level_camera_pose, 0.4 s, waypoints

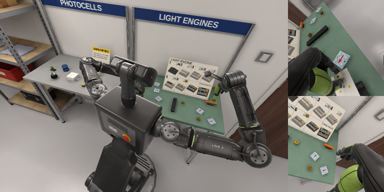R 427 522 546, -1 100 1, 53 0 85, 96, tips 15 -12 123, 21 106 124, 4 106 125, -13 107 122, -28 104 102. L 3 813 805, 0 100 1, -95 0 30, 4, tips 16 -34 124, 16 -60 125, 7 -45 63, -10 -43 56, -22 -42 51. Base. Camera 870, 4 70 71, 100 -5 0
R607631387499600501553500585096t500500500i500500500m500500500r500500500l500500500 L501703451500600501405500530004t500500500i500500500m500500500r500500500l500500500 B500500500

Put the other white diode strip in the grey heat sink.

L505694487496600500404496528000t502485495i502513495m500501501r500501500
